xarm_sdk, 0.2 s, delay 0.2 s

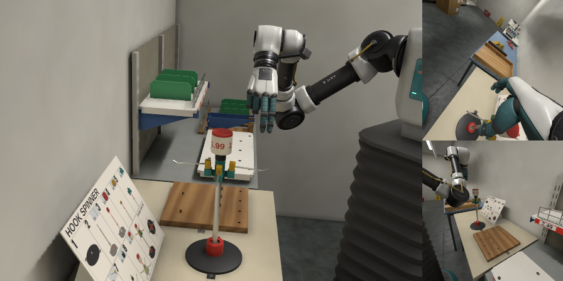R 418 -237 413, 0 0 -100, 72 70 0, 85, tips 14 -3 124, 24 96 126, 7 97 126, -10 40 66, -21 39 60. Base. Camera 1223 509 764, -60 -72 -35, -78 62 6
arm.set_servo_cartesian([417.7, -236.9, 413.5, 180.0, -0.4, 134.3])
arm.set_gripper_position(752)
arm.move_thumb(14.4, -3.4, 124.4)
arm.move_index(24.2, 96.5, 125.6)
arm.move_middle(6.6, 96.6, 125.7)
arm.move_ring(-9.8, 39.7, 65.6)
arm.move_little(-21.4, 38.9, 59.5)
base.move(0.0, 0.0, 0.0)

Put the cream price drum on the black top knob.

finish()
